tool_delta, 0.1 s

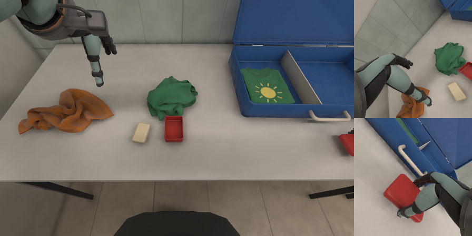R 579 451 199, 0 100 0, -1 0 100, 68, tips 13 1 105, 18 81 106, 3 81 105. L -146 205 268, 0 100 0, 0 0 -100, 81, tips 13 10 103, 18 -89 104, 3 -90 105. Base. Head 0 44. Camera 496, 0 83 55, 100 0 0

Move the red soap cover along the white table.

R494501507500500501485t500509501i500494501m500496500 L500500500500500500500 B500500500
